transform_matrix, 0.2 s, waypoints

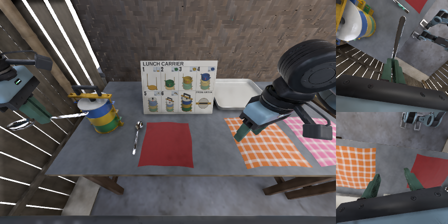R 389 -245 1014, 1 0 -100, -34 94 0, 61. L 402 342 1073, 1 0 -100, -94 -34 -1, 6. Base. Head 0 46. Camera 196 -1 1305, 70 0 -72, 0 -100 0
right matrix: -0.940 -0.342 0.006 0.389 -0.342 0.940 0.001 -0.245 -0.006 -0.002 -1.000 1.014; gripper: 0.061
left matrix: 0.338 -0.941 0.006 0.402 -0.941 -0.338 -0.002 0.342 0.004 -0.005 -1.000 1.073; gripper: 0.006
base: 0.000 0.000 0.000
head: 0.001 0.799

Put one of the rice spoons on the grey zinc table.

right matrix: -0.940 -0.342 0.006 0.389 -0.342 0.940 0.000 -0.244 -0.005 -0.002 -1.000 1.014
left matrix: 0.234 -0.972 0.003 0.412 -0.972 -0.234 -0.007 0.270 0.007 -0.001 -1.000 1.042; gripper: 0.000
base: 0.000 0.001 0.000
